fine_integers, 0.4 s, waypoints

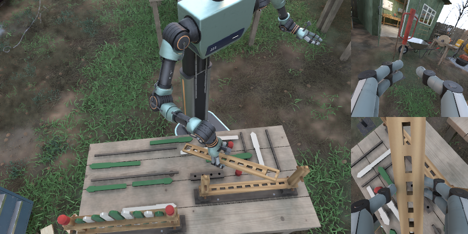R 499 -292 274, 33 26 -91, 44 -89 -10, 46, tips 0 -32 145, 12 32 146, -12 31 146. L 226 741 259, 94 28 -19, 32 -91 24, 24, tips 0 21 146, 12 -20 147, -12 -20 146. Base. Camera 799 -676 1323, -50 26 -82, 56 83 -8
49858,-29178,27379,-28253,-6186,-5706,4594,0,-3158,14462,1152,3154,14636,-1151,3138,14636,22586,74149,25861,-23132,-6412,-19837,2389,0,2108,14553,1151,-1977,14674,-1151,-2003,14634,0,0,0

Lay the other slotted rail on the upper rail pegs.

63041,-22838,35387,-28092,-11687,-3082,3110,0,-552,13656,1151,1053,14118,-1151,935,14037,22645,74185,25815,-23137,-6416,-19844,2452,0,2118,14551,1151,-2023,14677,-1151,-2012,14629,-4,-1,1
